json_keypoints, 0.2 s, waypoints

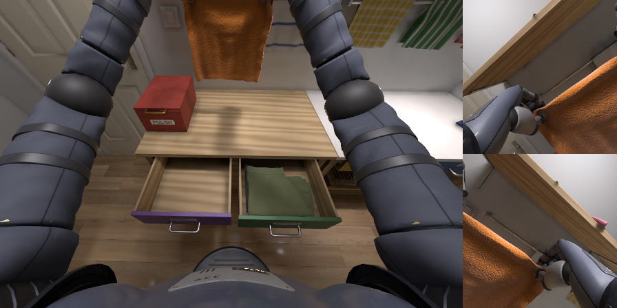R 789 -96 658, 62 -2 -79, 79 -2 62, 1, tips 14 42 122, 17 59 125, 4 58 125, -12 52 119, -27 54 109. L 798 128 654, 61 -2 -79, -79 2 -61, 0, tips 17 -44 122, 26 -58 126, 5 -57 125, -12 -49 119, -28 -53 109. Base. Head 0 52. Camera 123 0 732, 62 0 -79, 0 -100 0
{"right": {"points": [715.3, -93.5, 752.3, 780.9, -95.8, 651.3, 797.6, -96.3, 664.4], "thumb": [14.2, 42.3, 122.5], "index": [17.2, 58.6, 125.0], "middle": [4.1, 58.3, 125.4], "ring": [-12.3, 51.7, 119.4], "little": [-27.5, 53.7, 109.3]}, "left": {"points": [724.1, 130.9, 749.2, 789.7, 128.3, 648.2, 805.4, 127.8, 660.5], "thumb": [16.6, -44.3, 122.1], "index": [25.5, -57.6, 125.5], "middle": [4.6, -56.8, 124.6], "ring": [-11.9, -48.6, 119.4], "little": [-27.6, -53.3, 108.7]}, "base": [0.0, 0.0, 0.000], "head": [0.001, 0.908]}

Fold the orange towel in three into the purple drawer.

{"right": {"points": [716.9, -93.5, 751.1, 782.8, -95.9, 650.4, 798.8, -96.4, 662.9], "thumb": [19.1, 71.3, 107.2], "index": [19.4, 39.7, 116.9], "middle": [4.7, 47.7, 121.0], "ring": [-12.3, 51.5, 119.3]}, "left": {"points": [725.7, 131.0, 748.1, 791.3, 128.4, 647.1, 807.1, 127.9, 659.3], "thumb": [19.6, -72.9, 106.1], "index": [19.8, -39.1, 117.0], "middle": [4.8, -47.7, 120.3], "ring": [-11.8, -48.3, 119.2], "little": [-27.7, -53.2, 108.7]}, "base": [-0.1, 0.0, 0.000]}
